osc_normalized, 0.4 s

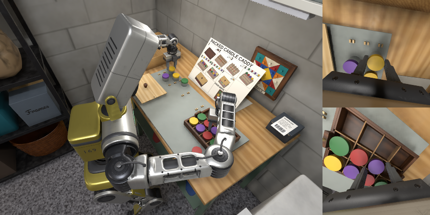R 505 -18 76, 0 0 -100, 89 -45 0, 54. L 428 553 66, 0 0 -100, 97 23 0, 46. Base. Camera 117 -467 818, 15 65 -74, 97 -23 -1

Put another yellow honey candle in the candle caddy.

[-0.203, -0.163, 0.301, 0.000, 0.000, 0.000, -0.13, 0.041, -0.230, 0.355, -0.001, -0.004, -0.049, 0.34, 0.000, 0.000, 0.000]
